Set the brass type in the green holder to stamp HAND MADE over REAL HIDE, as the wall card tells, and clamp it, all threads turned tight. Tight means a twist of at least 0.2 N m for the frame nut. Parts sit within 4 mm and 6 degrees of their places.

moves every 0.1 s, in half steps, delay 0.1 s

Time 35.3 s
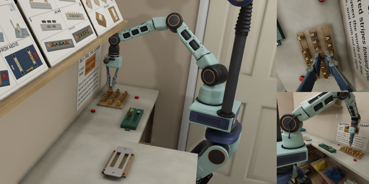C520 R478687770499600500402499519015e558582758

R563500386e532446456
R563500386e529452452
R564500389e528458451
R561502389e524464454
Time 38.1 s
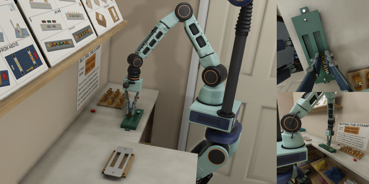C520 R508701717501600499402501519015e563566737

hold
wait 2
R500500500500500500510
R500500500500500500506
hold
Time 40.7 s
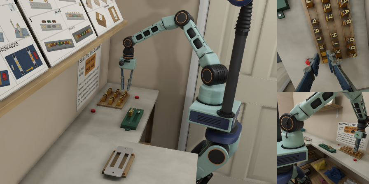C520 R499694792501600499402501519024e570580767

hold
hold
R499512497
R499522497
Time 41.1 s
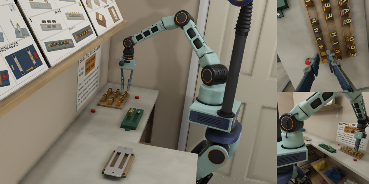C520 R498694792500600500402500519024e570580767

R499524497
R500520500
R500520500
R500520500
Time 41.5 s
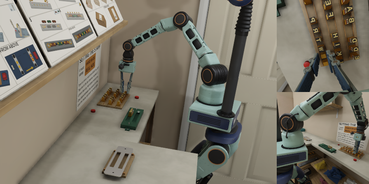C520 R498699792500600500402500519024e568582768

R500512500
hold
hold
R500500500502500501488
hold
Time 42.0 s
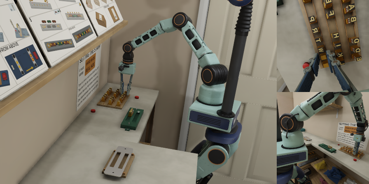C520 R498701792500600500402500519024e568583769

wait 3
R500500500500500500496
hold
hold
R500486500
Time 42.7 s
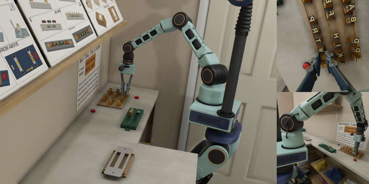C520 R498701792500600500402500519015e568583768

R500470500
R500460500
R499460497e515486495
R503460480
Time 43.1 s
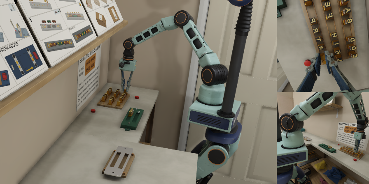C520 R498695792500600500402499519015e569580767

R506460459
R510468422
R511480390
R515490373
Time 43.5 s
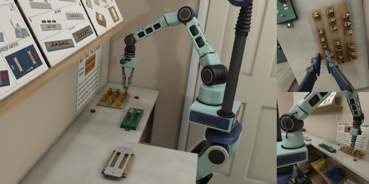C520 R500688779499600501402499519015e573574761

R516496371e502468452
R516500371497500498500
R516502367
R517500369
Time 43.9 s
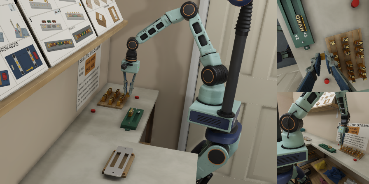C520 R503687751500600500402500519015e573565749

R516502371
R515508373e485490456
R513518384e480500464
R511532410e472508473
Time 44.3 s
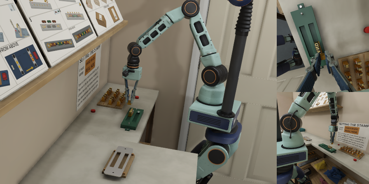C520 R506688723500600500402500519015e571561738

R507542446e469514486
R503542476498500499500e469518497
R500536493e475516503
R500522500e486510503
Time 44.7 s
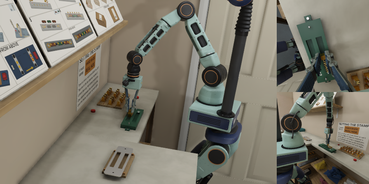C520 R507697713501600500402501519015e565564734

hold
hold
hold
hold
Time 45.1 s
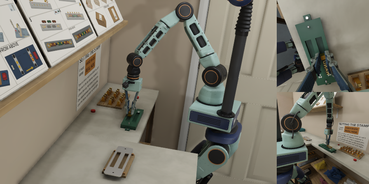C520 R507699713501600500402501519015e563565734

R501502503
R501506506
R500508504
R499506502
R500504500
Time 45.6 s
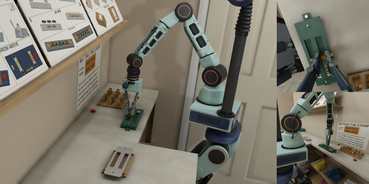C520 R507700713501600500402501519015e563566734

R500506500
R499508502
R501508503
R502506504
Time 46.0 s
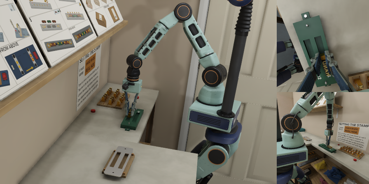C520 R507701714501600500402501519015e562566734

R502506504
hold
hold
R500500500500500500500
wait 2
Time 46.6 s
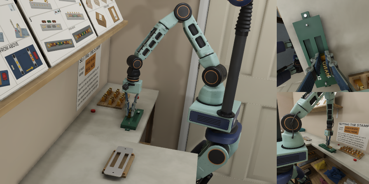C520 R507702714501600499402501519015e561566735

hold
R500500500500500500510
R500500500500500500506
hold
R500500500
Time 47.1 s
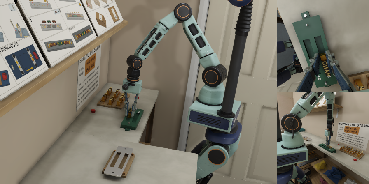C520 R507702714501600499402501519021e561566735

R500492500
R501472503
R499454509503500499503
R493452519
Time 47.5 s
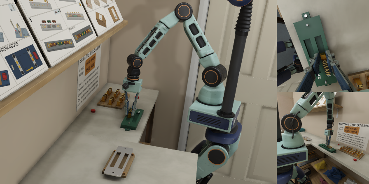C520 R507698714500600500402501519022e565564734

R482460536500500500500
R468470563
R458480587
R453492600e490526550
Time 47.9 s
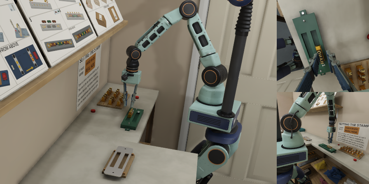C520 R504690722500600500402500519024e568563736

R452502602e485532554
R454510594
R462516577
R475522553501500503500
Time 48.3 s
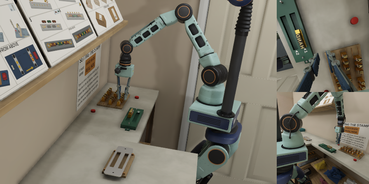C520 R494690743501600500402501519024e565569747

R488522528
R496512510
hold
hold
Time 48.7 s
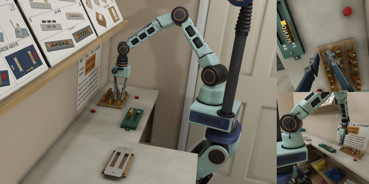C520 R490694751500600499402500519024e562573751

R500512500
R498526499
R499532497
R501526498
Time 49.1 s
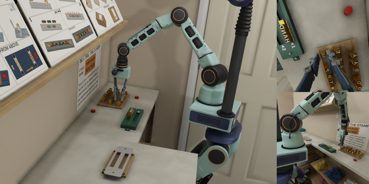C520 R490698751500600500402500519024e560575751

R500514500
hold
R500500500
R500500500500500500488
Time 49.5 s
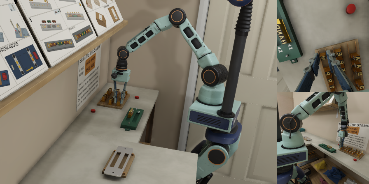C520 R490700751500600500402500519024e559576751

hold
R500500500
hold
hold
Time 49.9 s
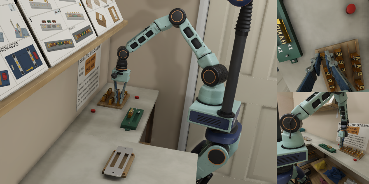C520 R490700751500600500402500519015e559576751

hold
R500484500500500500496
R500470500
R500462500
R501460498e517486499
R507464485
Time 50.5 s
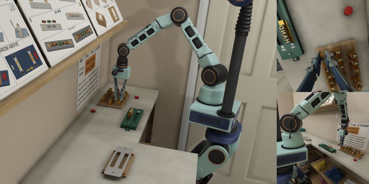C520 R490694751500600500402500519015e563573750

R514466469
R525474436
R534482410
R541492396501500498500
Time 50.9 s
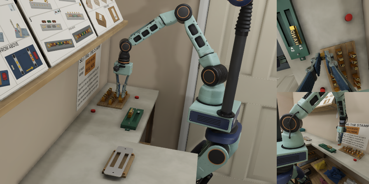C520 R494688741499600500402499519015e567566743

R543500392499500497500
R543508392e504484463
R539516402
R528526431
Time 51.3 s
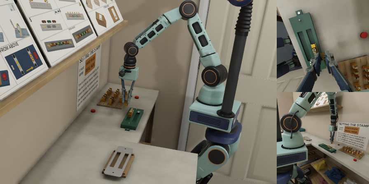C520 R502688720500600500402500519015e568562736

R518534455
R508538479
R501536494
R500522500
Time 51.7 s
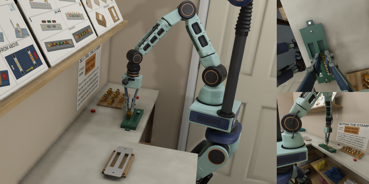C520 R506695709501600500402501519015e565563732

hold
hold
R499500502
hold
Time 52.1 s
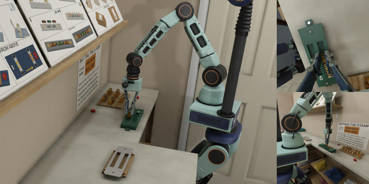C520 R506697709501600500402501519015e563564732

R500504504
R501506506
R501506506
R501506503
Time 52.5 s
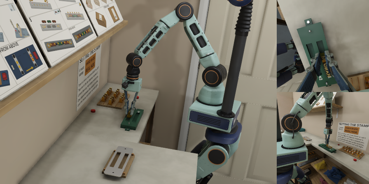C520 R506698710501600500402501519015e563565732

R500506500
R500506500
R500506500
R499508502
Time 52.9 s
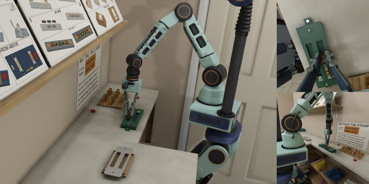C520 R506700710501600500402501519015e562566732

R501508503
R501506506
R500500500
hold
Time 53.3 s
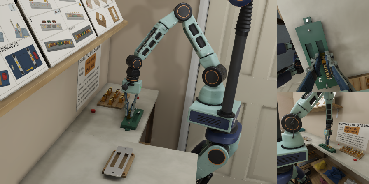C520 R506701710500600500402500519015e561566733

hold
hold
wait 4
R501500503498500499500
R502502504
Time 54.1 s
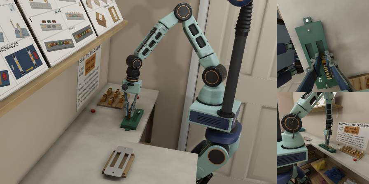C520 R506701710501600500402501519015e561566733

R501504506
hold
hold
R500500500500500500500
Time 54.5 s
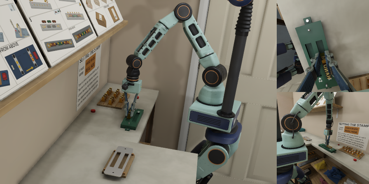C520 R506701710501600498402501519015e561566733

hold
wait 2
R499500502500500500510
R499500502500500500506
hold
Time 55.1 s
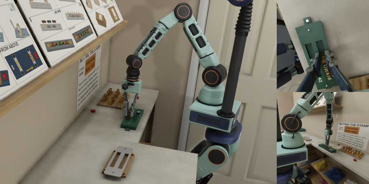C520 R506701711500600498402501519021e561566733

hold
R501498498
R502484501501500498500
R500466504501500498503
R491454515
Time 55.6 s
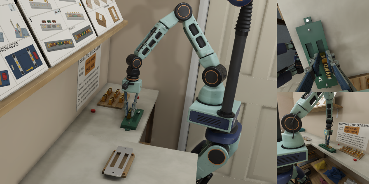C520 R507699711501600499402501519021e562565733

R478452531
R454460559
R432474585
R419488601500500500500e470538549
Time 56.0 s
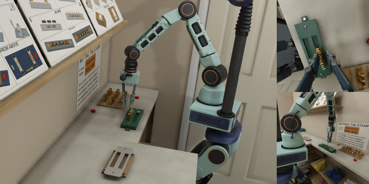C520 R499689720501600499402501519024e565565737

R415496608502500501500e463548552
R418500607e461554549
R416504606e457560544
R418510602e455564538
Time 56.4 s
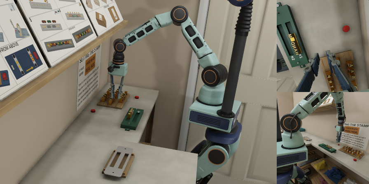C520 R481688744501600499402502519024e556577749

R426518593e455568531
R448528566e466558521
R468534541
R484522514
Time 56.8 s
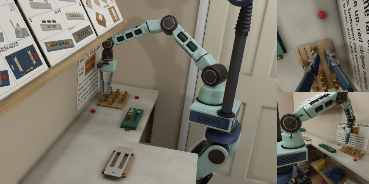C520 R469691760502600499402502519024e549588754

hold
hold
R500500500
R500502500
